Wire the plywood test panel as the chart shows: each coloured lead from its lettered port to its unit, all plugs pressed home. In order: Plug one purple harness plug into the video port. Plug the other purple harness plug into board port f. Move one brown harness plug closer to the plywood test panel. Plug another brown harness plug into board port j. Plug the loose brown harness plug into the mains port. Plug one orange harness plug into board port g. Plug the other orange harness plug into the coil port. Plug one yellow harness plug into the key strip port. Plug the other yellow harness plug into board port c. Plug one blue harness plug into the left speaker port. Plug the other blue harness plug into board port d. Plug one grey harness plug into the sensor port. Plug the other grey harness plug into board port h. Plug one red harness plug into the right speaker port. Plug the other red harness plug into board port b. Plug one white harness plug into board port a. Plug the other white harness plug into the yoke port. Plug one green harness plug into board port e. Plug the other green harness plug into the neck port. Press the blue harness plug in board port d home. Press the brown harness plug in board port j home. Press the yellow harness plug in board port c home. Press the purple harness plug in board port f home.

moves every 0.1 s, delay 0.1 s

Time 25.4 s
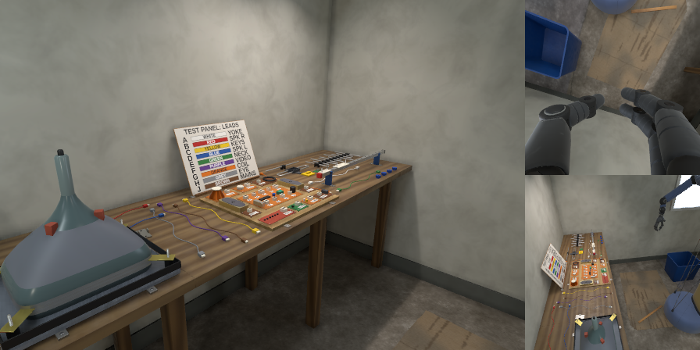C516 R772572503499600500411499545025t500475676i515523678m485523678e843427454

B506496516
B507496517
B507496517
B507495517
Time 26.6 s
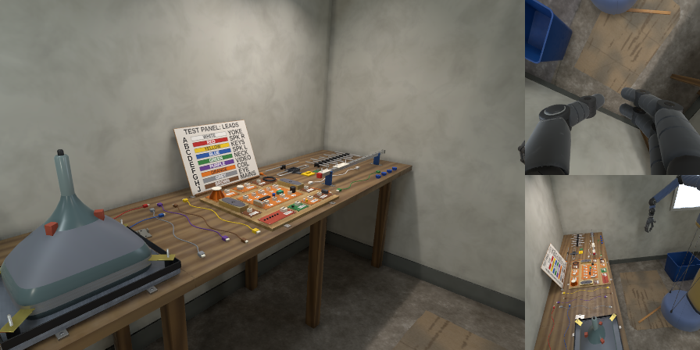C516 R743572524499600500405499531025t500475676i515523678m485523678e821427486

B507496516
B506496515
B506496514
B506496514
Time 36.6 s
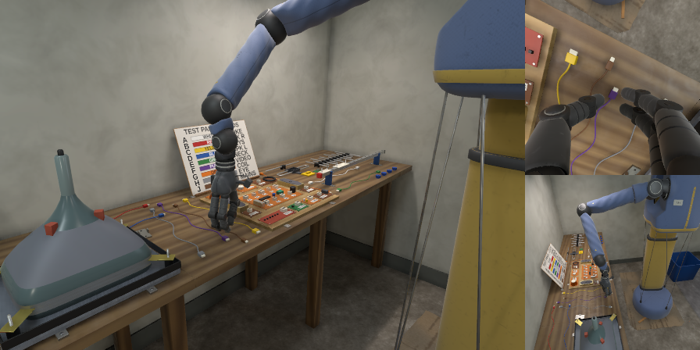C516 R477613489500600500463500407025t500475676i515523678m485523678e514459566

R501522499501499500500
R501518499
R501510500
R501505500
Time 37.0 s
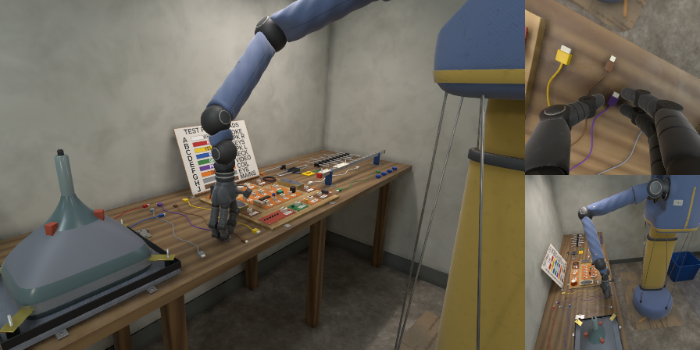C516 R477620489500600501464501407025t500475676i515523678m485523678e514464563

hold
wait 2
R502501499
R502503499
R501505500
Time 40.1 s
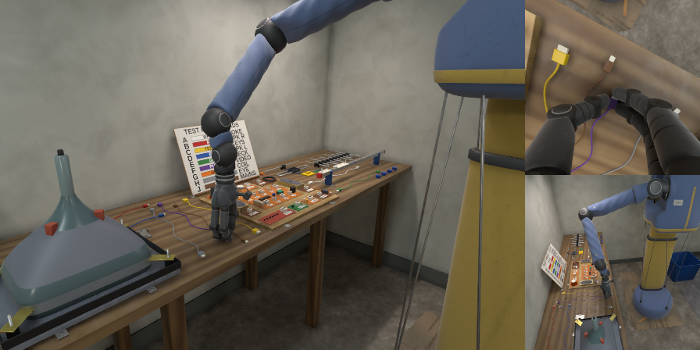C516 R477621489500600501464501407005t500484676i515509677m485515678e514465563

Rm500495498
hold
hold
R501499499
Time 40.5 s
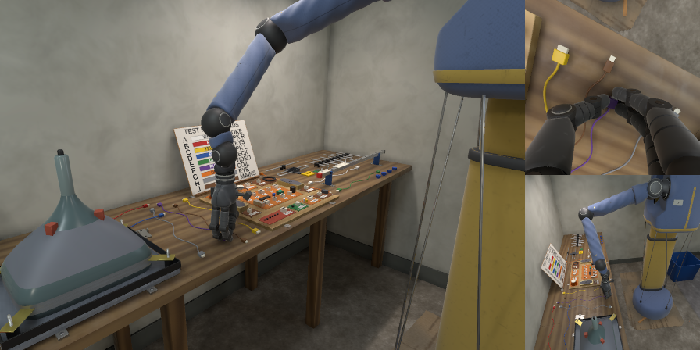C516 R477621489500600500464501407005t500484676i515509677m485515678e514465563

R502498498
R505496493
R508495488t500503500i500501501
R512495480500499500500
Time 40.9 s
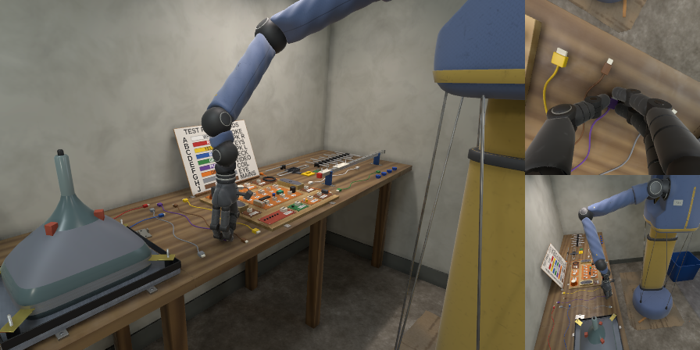C516 R478620486500600500463500407005t500484676i515509677m485515678e514465563

R516496474
R519497468500499500500t500502499i500499499m500496499
R520498466500499500500i500499499
R523499465
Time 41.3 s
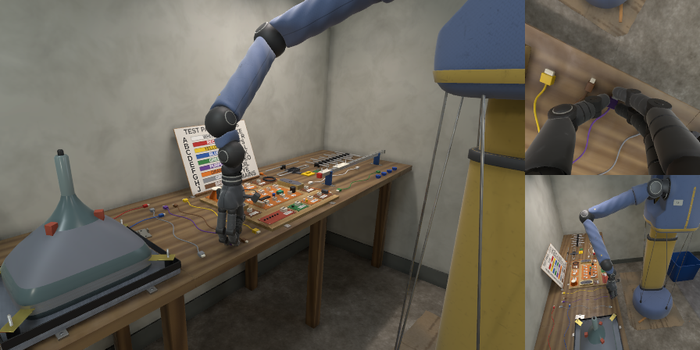C516 R485618474500600500465500406005t500484677i515509677m485515678e513471559

R524501466500499500500
R527505467
R528509469501499501500
R528514471503499503500
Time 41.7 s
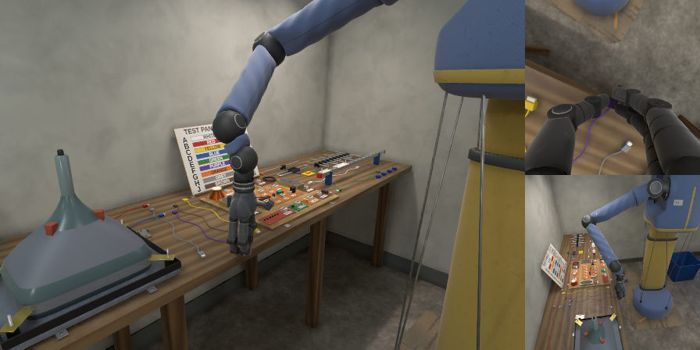C516 R495620460500600501466500406005t500484677i515508677m485515678e512480553

R527520474504500505500e499530476
R523527478506500506500
R519531483507500508500
R514535488508500509500
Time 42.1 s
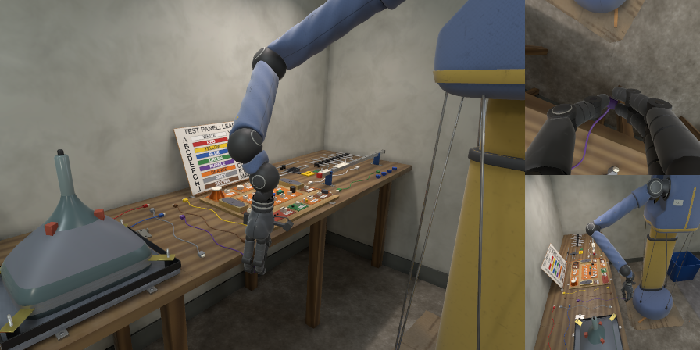C516 R504630451492599508466505406005t500484677i515508677m485515678e513494542

R510536493508500509500
R505533497508500508500t500503499m500495498
R502528500506500507500t500504499i500499500
R500520500504500506500
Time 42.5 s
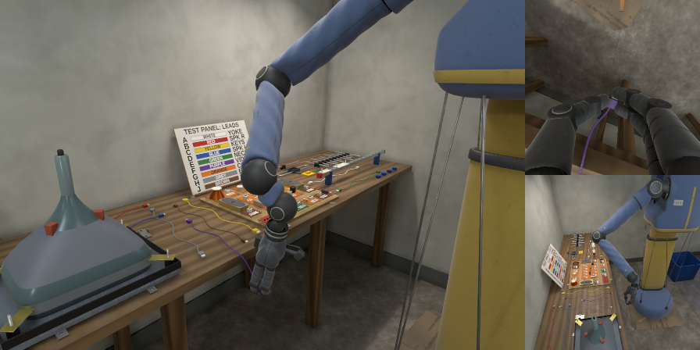C516 R506644449481596519465511407005t500484677i515508677m485515678e516507531

R501513500503500504500m500494498
R501506500m500495498
Rt500502499i500501500m500496498
hold
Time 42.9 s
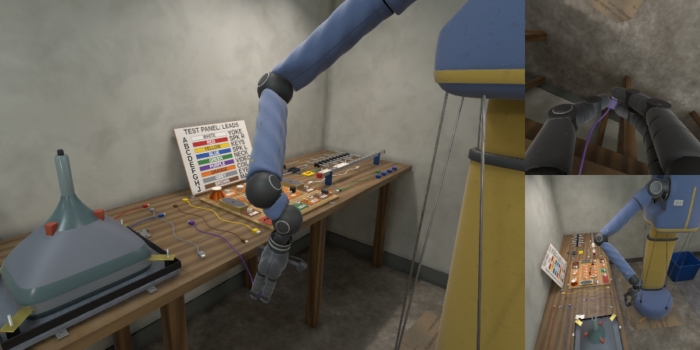C516 R506647449478595521465513407004t500484677i515508677m485515678e517510529

hold
Rm500496499
hold
R501500501
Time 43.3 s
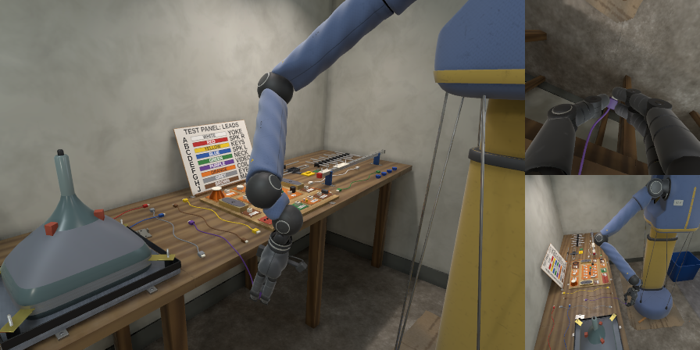C516 R506647449478595521465513407005t500484677i515509677m485515678e517510529

hold
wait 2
R501500500500500501500t500501499m500498499
R501500500499501502500t500499500m500499500
R501501500498501503500t500498500i500502500m500502500
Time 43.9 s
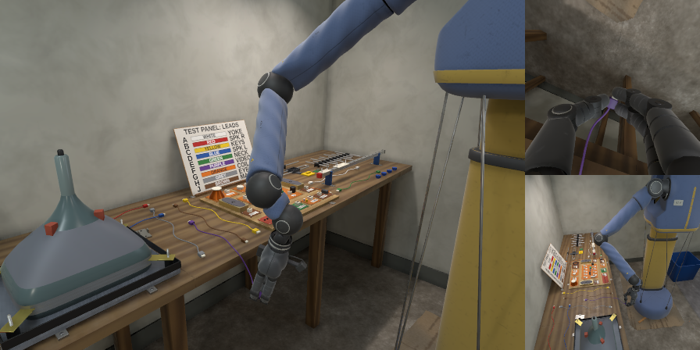C516 R506647450477595521465512407006t500483677i515509677m485515678e517510529

R502500500497501504500t500497500i500503500m500503500
R502500500496501504500t500496500i500505500m500505500
R502498502496501504500t500490500i500515501m500511500
R500490505497501504500t500488500i500518501m500512500
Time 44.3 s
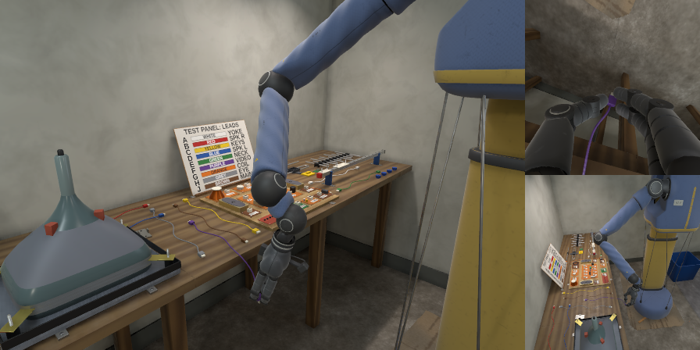C516 R506647450473595517462506408013t500479677i515512677m485519678e518508533

R499479507496501504500t500491500e496479519
R498469510496502504500e494472524
R497464514496502504500e494468527
R497461514496501504500
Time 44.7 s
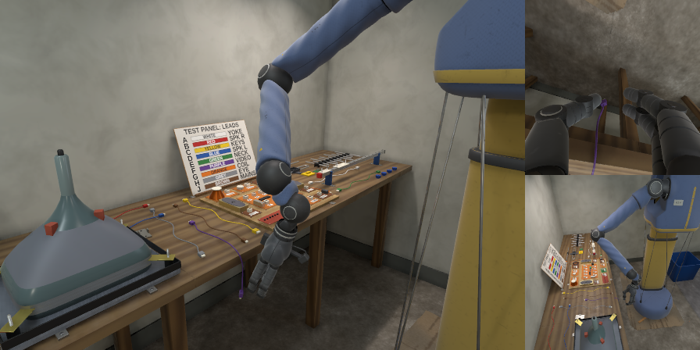C516 R505638453468594513460500408037t500469677i515529678m485529678e516499542

R497462514497501503500
R498469511498501503500
R499479508498501502500
R500490504
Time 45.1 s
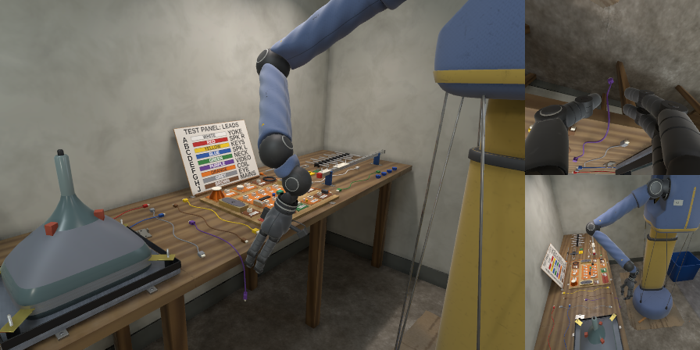C516 R504623458464593510459494409038t500469677i515529678m485530678e515488550

hold
hold
hold
hold
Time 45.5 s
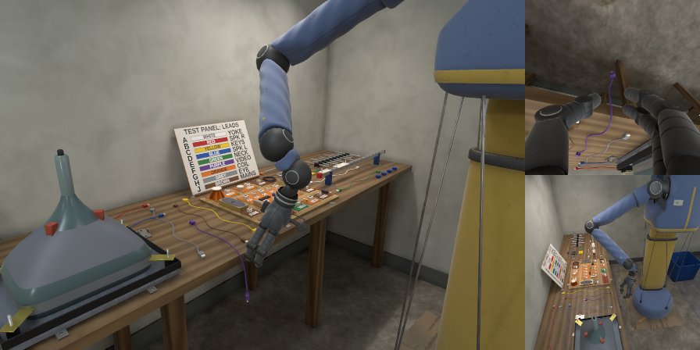C516 R503622459464593509459493409038t500469677i515529678m485530678e515487551

hold
hold
hold
hold
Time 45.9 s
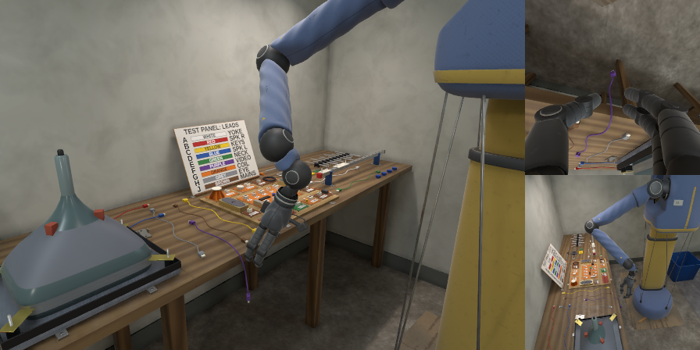C516 R504622459464593509459493409038t500469677i515529678m485530678e515488551

hold
hold
hold
R501504500t500499500i500501500m500501500
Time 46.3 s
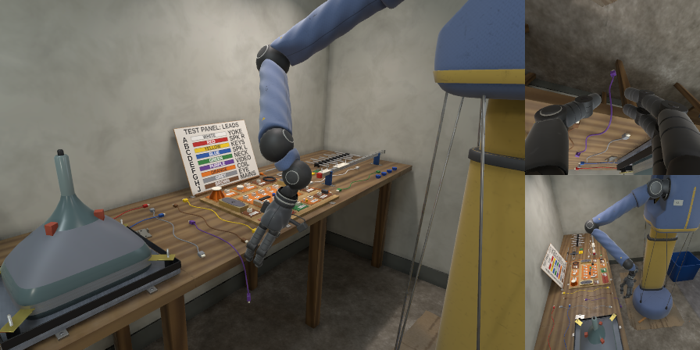C516 R503622459464593509459493409038t500469677i515529678m485530678e515488551

R502509501500499500500
R502517503500497500500i500501500
R502524504500496500500
R501532505500496500500
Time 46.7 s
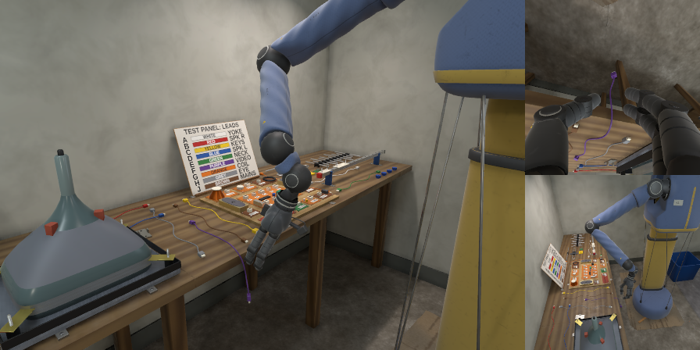C516 R504627460464593509461494408039t500468677i515530678m485530678e516489551

R500537505499495499500e501504497
R497537505499495499500
R494533502499496500500
R493526500
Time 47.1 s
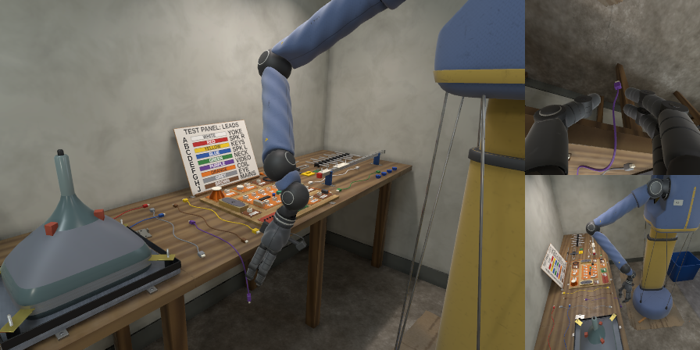C516 R503642461465593506467494406039t500468677i515530678m485531678e517493548

R492519499
R493512500500499500500
R495507499
hold
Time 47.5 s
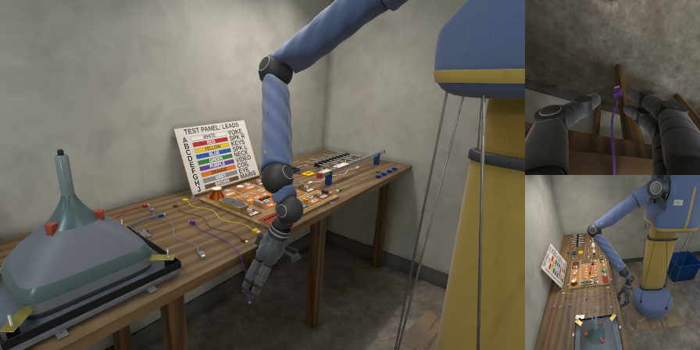C516 R499649461464593506468494405039t500468677i515530678m485531678e518496546

hold
hold
R498503499499500500500t500506500i500495500m500495500
R495507498498499499500
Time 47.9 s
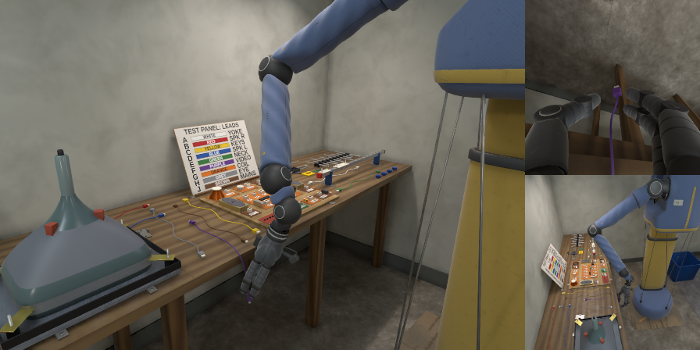C516 R499649461464593505469494405039t500468677i515530678m485530678e517496546

R492512498i500495500m500495500
R491513498498498499500t500503499i500497499m500497499
R493512498t500501500i500499500m500499500
R496508499m500499500
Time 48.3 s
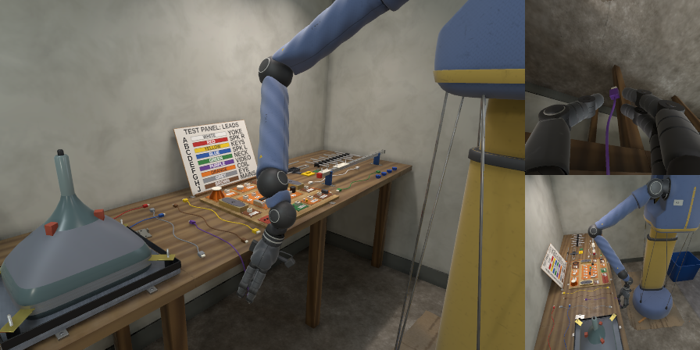C516 R496653460466594503470492405028t500474677i515525678m485525678e517497545

R499504499
hold
hold
Rt500505500i500495500m500495500
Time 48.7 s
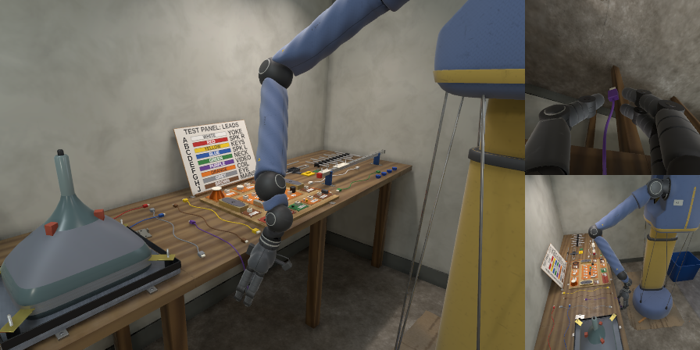C516 R494656460466594502471491405027t500474677i515525678m485524678e518498544

hold
Rt500506500i500495500m500495500
Rt500505500i500495500m500495500
Rt500505500i500495500m500495500
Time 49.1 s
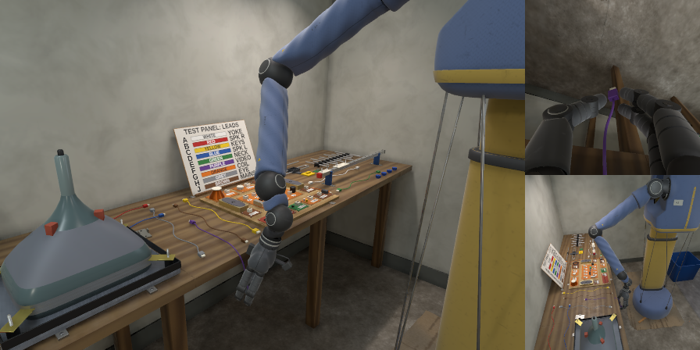C516 R494656460466594502471491405017t500480677i515520678m485520678e518498544

Rt500505500i500495500m500495500
Rt500505500i500495500m500495500
Rt500500499i500500499m500495500
Rt500499499i500500499m500495500
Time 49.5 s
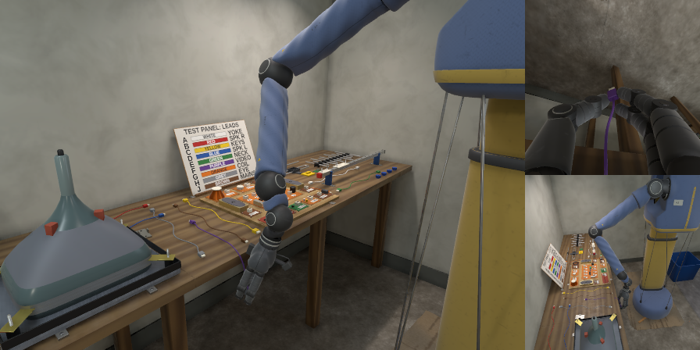C516 R494656460466594502471491405008t500485677i515517679m485514678e518498544

Rm500495500
Rm500498500
Rt500505499i500496499m500498499
Rt500509497i500493498m500496498
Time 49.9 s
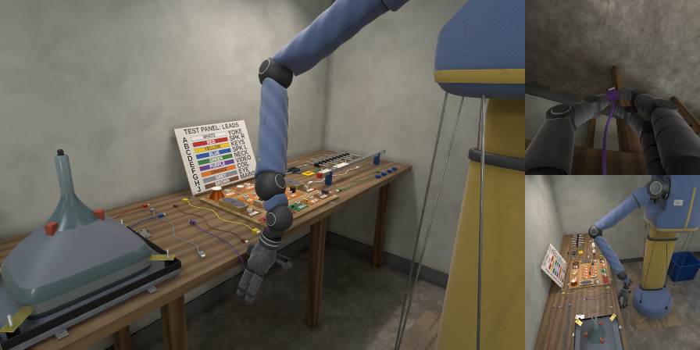C516 R494656460466594502470491405007t500483676i515517678m485509678e518498544

Rt500512496i500490497m500494497
Rt500509496i500490496
Rt500509497i500488496m500496498
Rt500508497i500487495m500497499
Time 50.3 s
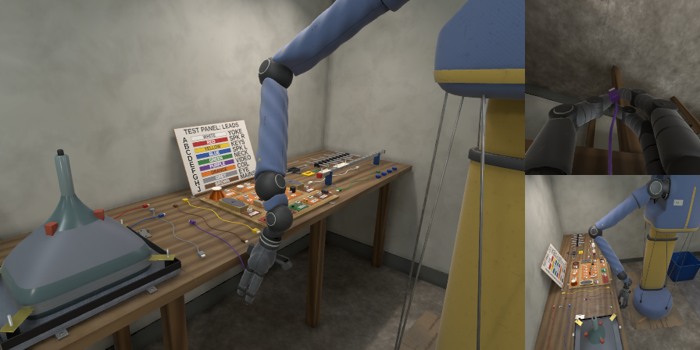C516 R494656460466594502470491405000t500488675i515518678m485504675e518498544

hold
hold
R502496499t500509496i500485495m500497499
R503490498
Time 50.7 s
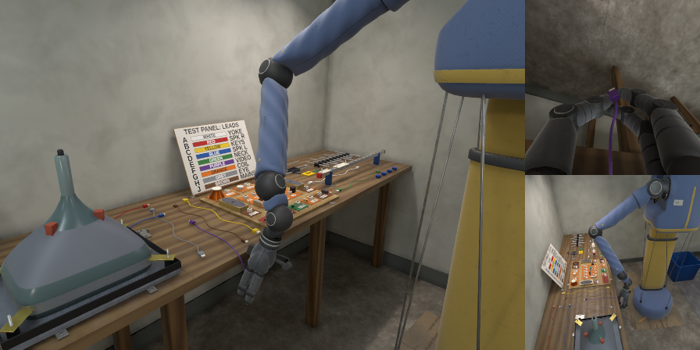C516 R495655460466594502471491405000t500488675i515517678m485502675e518498544

R504481497501499500500t500510496e494488505
R505473497501498499500i500485494e493483507
R505462496501495498500e492476511
R505453495502492498500e491471513
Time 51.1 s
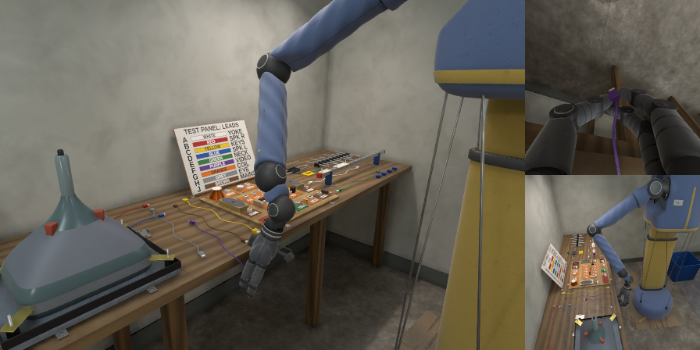C516 R496644458467594501474492404000t500488676i515517679m485502675e515491548

R502448498503489497500e489465515
R499446502502487495500
R494445506501486493500
R490446511500486492500
